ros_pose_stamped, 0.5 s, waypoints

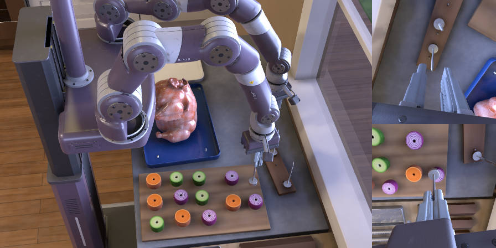R 432 -197 1014, 1 0 -100, 99 16 1, 4. L 530 23 974, 0 0 -100, -96 -27 0, 24. Base. Camera 120 -1040 2195, 8 65 -76, 99 -12 0
right_pose: {position: {x: 0.4323, y: -0.1965, z: 1.0138}, orientation: {x: 0.649, y: 0.761, z: 0.002, w: 0.002}}
right_gripper: {position: 0.0038}
left_pose: {position: {x: 0.5302, y: 0.0228, z: 0.9740}, orientation: {x: -0.796, y: 0.605, z: -0.001, w: 0.002}}
left_gripper: {position: 0.0243}
base: {forward: 0.0000, left: 0.0000, turn_left: 0.000}

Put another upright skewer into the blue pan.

right_pose: {position: {x: 0.4324, y: -0.1970, z: 1.0138}, orientation: {x: 0.649, y: 0.761, z: 0.002, w: 0.002}}
right_gripper: {position: 0.0004}
left_pose: {position: {x: 0.5310, y: 0.0265, z: 0.9318}, orientation: {x: -0.796, y: 0.605, z: -0.001, w: 0.002}}
